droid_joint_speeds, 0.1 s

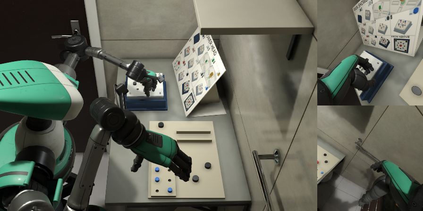R joints 137 52 -64 87 -91 116 -145, 439 -272 485, 0 0 -100, 100 0 0, 96, tips 15 -12 123, 21 106 124, 4 106 125, -13 107 122, -28 104 102. L joints 92 90 -75 132 57 -107 102, 406 411 126, 0 3 -100, -39 -92 -3, 24, tips 15 -27 124, 24 -67 125, 6 -66 125, -10 -40 66, -21 -39 60. Torso joints 206. Base. Camera 427 -762 1154, 1 72 -69, 100 -1 1

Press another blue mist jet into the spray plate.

[0.00, 0.00, 0.00, 0.00, 0.00, 0.00, 0.00, 0.00, 0.000, 0.000, 0.000, 0.000, 0.000, 0.000, 0.000, 0.000, 0.000, 0.000, 0.000, 0.000, 0.000, 0.000, 0.000, -0.06, -0.36, 0.04, 0.09, -0.09, 0.07, -0.26, 0.75, 0.000, 0.000, 0.000, 0.000, 0.000, 0.000, 0.000, 0.000, 0.000, 0.000, 0.000, 0.000, 0.000, 0.000, 0.000, 0.000, 0.000, 0.000, 0.00]
